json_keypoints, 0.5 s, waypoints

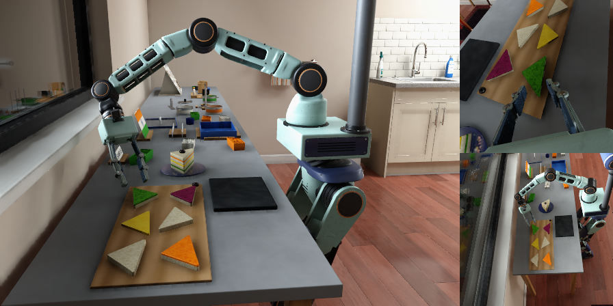R 586 135 897, -29 54 -79, 88 47 0, 52. Base. Camera 477 1252 1270, -15 -95 -27, -99 15 0
{"arm": {"points": [620.4, 70.2, 991.3, 553.7, 118.3, 896.8, 617.5, 152.1, 896.5]}, "base": [0.0, 0.0, 0.000]}

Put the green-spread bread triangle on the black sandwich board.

{"arm": {"points": [609.2, 84.9, 964.1, 542.6, 133.1, 869.5, 606.5, 166.8, 869.3]}, "base": [-0.1, 0.1, 0.000]}
